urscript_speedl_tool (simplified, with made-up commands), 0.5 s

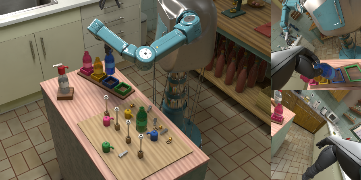R -165 973 2056, 0 100 0, -98 0 -20, 96, tips 15 -12 123, 21 106 124, 4 106 125. L -141 976 1515, 1 100 0, -29 0 -96, 18, tips 16 -30 124, 24 -62 125, 7 -63 125. Base. Camera 2098, 0 63 77, 100 0 0

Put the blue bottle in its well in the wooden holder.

right: speedl(in_tool([0.000, 0.000, 0.000, 0.00, 0.00, 0.00]), a=5)
right: rq_move(0)
right: set_thumb([0.000, 0.000, 0.000])
right: set_index([0.000, 0.000, 0.000])
right: set_middle([0.000, 0.000, 0.000])
left: speedl(in_tool([-0.006, -0.010, 0.082, 0.01, 0.00, 0.31]), a=5)
left: rq_move(246)
left: set_thumb([0.000, 0.000, 0.000])
left: set_index([0.000, 0.000, 0.000])
left: set_middle([0.000, 0.000, 0.000])
set_base([0.000, 0.000, 0.000])
